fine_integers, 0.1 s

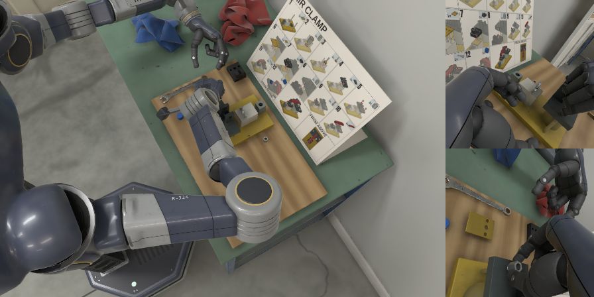R 464 55 120, 20 -8 -98, 36 93 0, 0, tips 15 36 124, 16 59 125, 6 44 69, -10 40 61, -21 40 55. L 517 174 139, -49 -74 -46, -83 56 0, 51, tips 15 -14 124, 23 -79 125, 7 -80 126, -10 -40 65, -21 -39 59. Base. Camera 267 -411 1049, 16 33 -93, 88 -48 -2
46387,5508,11979,5418,28813,-612,18,1456,3628,12382,1573,5889,12497,633,4405,6865,-968,4037,6073,-2122,4000,5504,51731,17362,13852,9892,-18595,6025,5058,1453,-1400,12414,2334,-7923,12548,693,-7992,12572,-1031,-4040,6549,-2145,-3890,5937,0,0,0

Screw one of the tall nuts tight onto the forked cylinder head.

46415,5519,12030,9204,27918,-1013,0,1667,5034,11884,1817,4511,11993,631,4405,6609,-969,4091,5805,-2095,4002,5405,51726,17374,13863,9897,-18600,6023,5033,1453,-1425,12413,2330,-7919,12550,690,-7997,12568,-1037,-4039,6561,-2108,-3893,5941,7,-2,0
